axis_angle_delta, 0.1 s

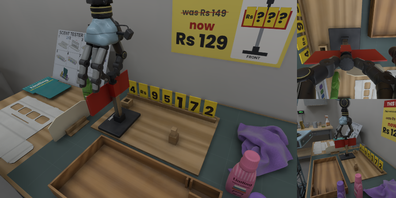R 563 -33 1086, -4 0 -100, -99 -14 4, 25, tips 0 -25 175, 30 95 176, 0 23 177, -30 95 176. Camera 262 -505 1349, 58 58 -57, 68 -73 -5

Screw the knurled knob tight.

position: 0.0 0.1 0.0; rotation: -0.01 0.00 -1.00 4.2; gripper: 1.0; thumb: 0.0 1.8 -0.7; index: 0.0 0.0 0.0; middle: 0.0 -2.9 -1.2; ring: 0.0 0.0 0.0
